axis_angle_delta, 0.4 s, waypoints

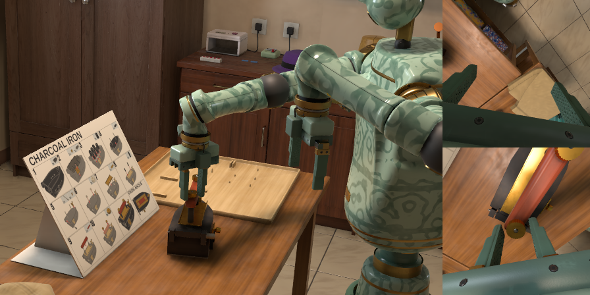R 540 90 940, 0 1 -100, -80 -61 -1, 37. L 314 363 1117, 0 -1 -100, -30 96 -1, 110. Base. Camera 500 1714 1635, -1 -94 -33, -100 -1 6

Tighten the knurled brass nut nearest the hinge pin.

right position: 0.2 -0.1 -0.1; rotation: -0.01 -0.01 1.00 51.4
left position: 0.1 -0.1 0.0; rotation: 0.48 0.88 0.00 0.1
base: 0.0 0.0 0.0
